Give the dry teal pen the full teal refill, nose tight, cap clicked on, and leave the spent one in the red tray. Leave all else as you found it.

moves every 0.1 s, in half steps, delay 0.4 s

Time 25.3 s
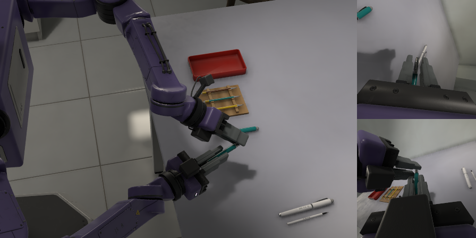C548 R521769466580500560558522422010e427738374 L533769475579562495546436439020e455727554

hold
R500498500493502495500
R500498500465500472500
R500498500428500446500 L500500500
R500498500399500423500 L500500498
R500498500383500410500
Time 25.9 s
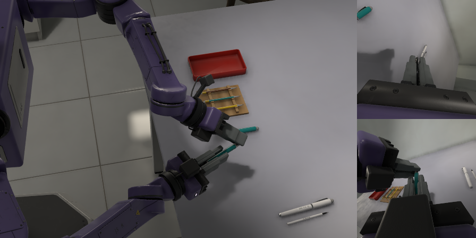C548 R521769466580500560558523422010e427738374 L533769475579561495546436439009e455727554

R500500500377500407500 L500500498
R500498502375500405500
R500498502375502403500 L500498500
R500498502375500403500 L500498500
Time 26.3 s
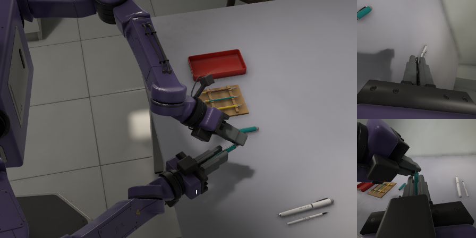C548 R521769466580500560559479422010e428736374 L533769475579562495546436439009e455727554

R500498502375500403500 L500498500500500500500
R500500500373500404500
R500500500375500403500 L500498500500500498500
R500500502375500403500
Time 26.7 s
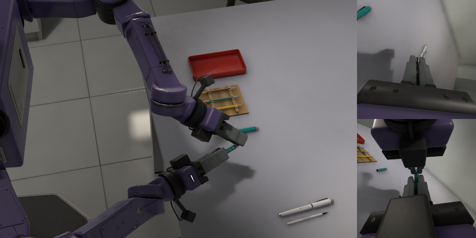C548 R521769466580500560532415458010e429732375 L533769475579561495546436439009e455727554

R502498502375500403500
R500498502375500403500
R500498500375500403500 L498498500
R500498500375500403500 L498498500500498500500
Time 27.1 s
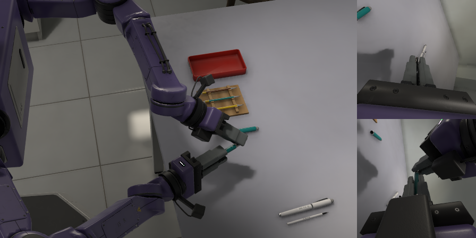C548 R521769466580501560484404522010e431729376 L533769475579561495545436438009e455727554

R500500502375500403500 L498500502
R500500502375500403500
R500500502373500404500e525446529
R500498502373500406500 L498500502
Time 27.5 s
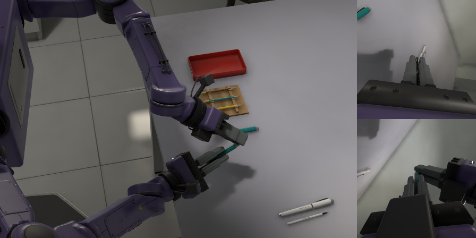C548 R521769466580501560447455572010e433724378 L533768475580560495545435438009e455727554

R500498502373500406500
R500498502375498405500 L498502500498500502500
R500500500373498406500
R500500500373498406500
